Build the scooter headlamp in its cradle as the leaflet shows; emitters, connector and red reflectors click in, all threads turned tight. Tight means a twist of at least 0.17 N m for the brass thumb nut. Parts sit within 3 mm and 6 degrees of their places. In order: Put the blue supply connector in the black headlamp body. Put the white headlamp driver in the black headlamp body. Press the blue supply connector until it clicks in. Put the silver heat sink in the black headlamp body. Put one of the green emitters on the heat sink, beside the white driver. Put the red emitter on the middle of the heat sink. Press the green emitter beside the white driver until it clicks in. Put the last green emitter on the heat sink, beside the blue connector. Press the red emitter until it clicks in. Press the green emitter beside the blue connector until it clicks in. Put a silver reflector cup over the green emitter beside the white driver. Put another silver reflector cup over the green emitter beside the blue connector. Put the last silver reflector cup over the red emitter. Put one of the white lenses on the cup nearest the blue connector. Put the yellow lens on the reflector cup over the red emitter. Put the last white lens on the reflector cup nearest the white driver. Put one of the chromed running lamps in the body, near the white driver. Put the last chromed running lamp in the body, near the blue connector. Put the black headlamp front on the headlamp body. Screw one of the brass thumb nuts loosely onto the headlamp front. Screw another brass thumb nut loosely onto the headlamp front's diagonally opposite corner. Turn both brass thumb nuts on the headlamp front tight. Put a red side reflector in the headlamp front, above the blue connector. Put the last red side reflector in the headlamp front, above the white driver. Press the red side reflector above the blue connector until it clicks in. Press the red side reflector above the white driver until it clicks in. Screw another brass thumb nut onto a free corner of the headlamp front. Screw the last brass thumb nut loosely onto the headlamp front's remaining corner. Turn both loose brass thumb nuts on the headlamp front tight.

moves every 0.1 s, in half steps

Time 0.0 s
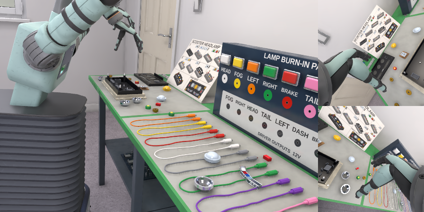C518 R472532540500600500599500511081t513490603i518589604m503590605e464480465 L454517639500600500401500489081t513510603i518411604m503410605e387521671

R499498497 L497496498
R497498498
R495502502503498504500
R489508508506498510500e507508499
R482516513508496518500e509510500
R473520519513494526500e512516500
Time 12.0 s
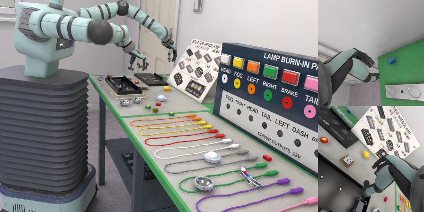C518 R480563589500600500594500534028t513511590i513567591m505537563e449513506 L526565707500600500437500423030t513482605i518440605m504440606e443489691

hold
hold
hold
L497492501
L498484508502500497500
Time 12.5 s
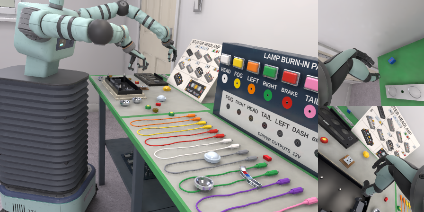C518 R480564589500600500594500534028t513511590i513567591m505537563e449513506 L526564708500600500437500423030t513482605i518440605m504440606e442489691

L496470516505500496500
L494454527507500492500e489480503
L494440536509500491500e481474505
L490430543510500490500e477474512
L482424552511500488500e470470517
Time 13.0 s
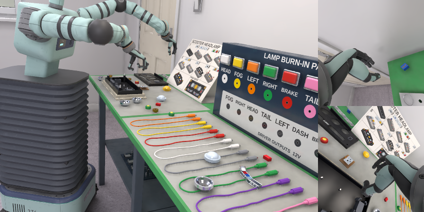C518 R480564589500600500594500534028t513511590i513567591m505537563e449513506 L526552716507600507437510423030t513482605i518440605m504440606e437483694

L475420557512498486500e461466520
L469422560511498485500e457470524
L463428562509498484500e451474526
L457440561506498485500e447482530
L454454554503500486500e445492533
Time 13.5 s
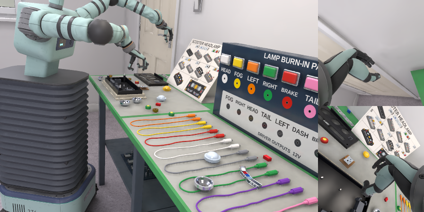C518 R480564589500600500594500534028t513511590i513567591m505537563e449514506 L520534732520597514440523424030t513482605i518440605m504440606e423475703

L454474545500502488500e446502536
L456494533497504489500e450514536
L458512518494504494500e455520535
L457532503494506503500e465528531
L460546489492508509500e473532528
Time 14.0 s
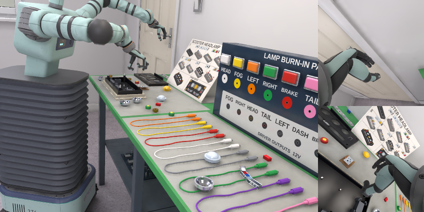C518 R480563589500600500594500534028t513511590i513567591m505537563e449514506 L508534742528596510439525425030t513482605i518440605m504440606e409479713

L468558471492512514500e482542529
L481562453491516516500e489550528
L492564432489522515500e502556524
L504560415490526513500
L510550405493528512500
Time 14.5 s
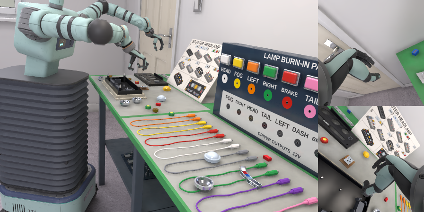C518 R480563589500600500594500534028t513511590i513567591m505537563e449514506 L504552727515599498424511436030t513482605i518440605m504440606e407490719

L512542397496530511500e531540506
L514530393497534510500e537530500
L516520390500536509500e541526496
L512514397502534508500e542516491
L507504405503530506500e541510488
